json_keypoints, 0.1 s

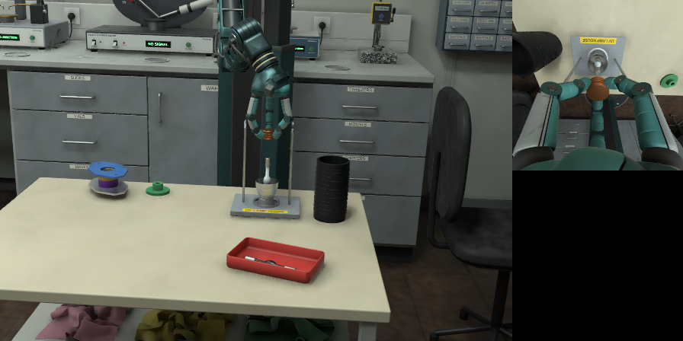R 434 328 202, 0 0 -100, -8 -100 0, 24, tips 0 -20 151, 17 10 152, -18 11 152. Base. Camera 1868 1031 602, -85 -44 -30, -46 89 3
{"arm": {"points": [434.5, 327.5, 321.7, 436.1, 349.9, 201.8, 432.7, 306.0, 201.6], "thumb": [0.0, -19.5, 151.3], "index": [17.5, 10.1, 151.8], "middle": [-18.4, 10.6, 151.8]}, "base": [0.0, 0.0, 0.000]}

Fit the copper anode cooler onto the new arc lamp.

{"arm": {"points": [434.2, 327.3, 321.6, 435.3, 342.3, 201.6, 433.0, 313.4, 201.5], "thumb": [0.0, 2.4, 138.9], "index": [-13.5, -5.9, 130.8], "middle": [12.3, -6.2, 131.4]}}
